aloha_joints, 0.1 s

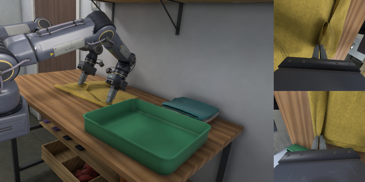R joints 4 69 17 57 -32 92 -75, 522 -167 28, -50 -6 -86, 86 9 -50, 4. L joints 2 78 14 36 -26 99 -70, 569 151 28, -50 -6 -87, -86 -10 50, 4. Torso joints 507. Base. Camera -106 -903 392, 71 64 -30, 69 -72 8
[0.036, 1.354, 0.252, 0.625, -0.451, 1.736, -1.220, 0.03, 0.072, 1.203, 0.289, 0.986, -0.565, 1.604, -1.303, 0.04, 0.507, 0.000, 0.000, 0.000]

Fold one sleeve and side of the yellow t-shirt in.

[0.034, 1.347, 0.249, 0.645, -0.453, 1.728, -1.210, 0.17, 0.079, 1.197, 0.292, 1.003, -0.561, 1.596, -1.304, 0.17, 0.507, 0.000, 0.000, 0.000]
